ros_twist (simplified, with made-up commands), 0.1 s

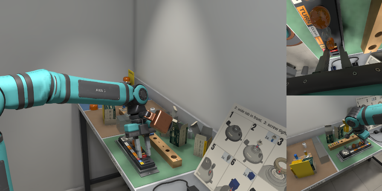R 524 170 50, 8 -42 -90, 98 19 -1, 26. Camera 287 -698 636, 24 90 -36, 97 -25 2

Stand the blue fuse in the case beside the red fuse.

twist: {linear: {x: 0.010, y: 0.027, z: 0.091}, angular: {x: 0.00, y: 0.00, z: 0.00}}
gripper: {position: 0.026}
